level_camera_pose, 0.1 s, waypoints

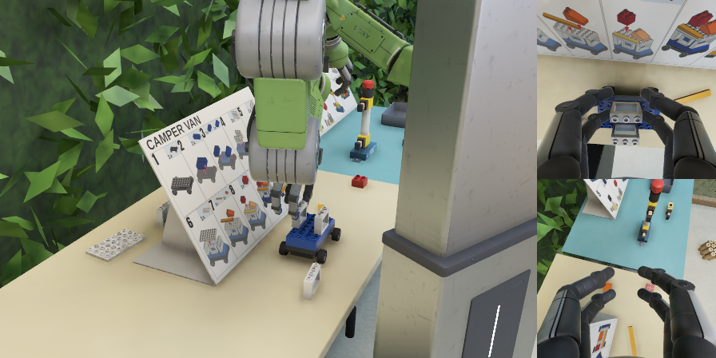R 147 369 1406, 10 82 56, 98 0 -18, 32, tips 18 -24 147, 18 24 147, -18 24 147, -18 -24 146. L 50 536 1085, -8 100 2, 39 1 92, 36, tips 18 26 146, 18 -26 146, -18 -29 147, -18 29 147. Base. Camera 629, 0 40 92, 100 0 0
R537592602510582556598500482032t500500500i500500500m500500500r500500500 L512634521492600502539501592036t500500500i500500500m500500500r500500500 B500500500

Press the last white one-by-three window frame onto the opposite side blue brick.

R537592602511582556598500482032m500500499 L513635521493600503540500592037m500537485r500464486
